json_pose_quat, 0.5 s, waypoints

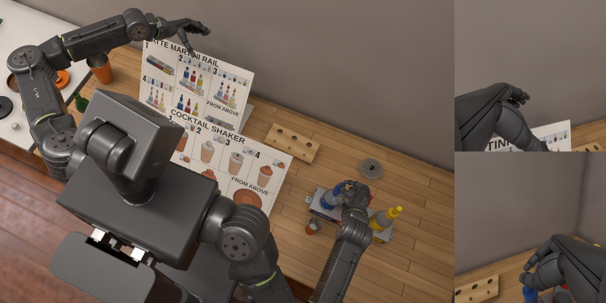R 384 -411 245, 50 54 -68, 76 -65 3, 0, tips 13 29 105, 14 47 106, 6 37 62, -8 33 55, -18 33 50. L 583 148 374, 0 -76 -65, -100 0 0, 81, tips 13 10 103, 18 -89 104, 3 -90 105, -11 -90 102, -23 -88 86. Base. Camera -84 -248 1243, 38 17 -91, 41 -91 0
{"right": {"position": [0.384, -0.411, 0.245], "rotation": [0.154, -0.830, -0.387, -0.372], "gripper": 0.000, "thumb": [0.013, 0.029, 0.105], "index": [0.014, 0.047, 0.106], "middle": [0.006, 0.037, 0.062], "ring": [-0.008, 0.033, 0.055], "little": [-0.018, 0.033, 0.050]}, "left": {"position": [0.583, 0.148, 0.374], "rotation": [0.298, 0.640, -0.643, 0.297], "gripper": 0.081, "thumb": [0.013, 0.010, 0.103], "index": [0.018, -0.089, 0.104], "middle": [0.003, -0.090, 0.105], "ring": [-0.011, -0.090, 0.102], "little": [-0.023, -0.088, 0.086]}, "base": [0.000, 0.000, 0.000]}

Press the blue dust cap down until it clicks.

{"right": {"position": [0.384, -0.411, 0.235], "thumb": [0.013, 0.039, 0.102], "index": [0.015, 0.037, 0.103]}, "left": {"rotation": [0.298, 0.641, -0.639, 0.303], "little": [-0.024, -0.088, 0.086]}, "base": [0.000, 0.000, -0.001]}
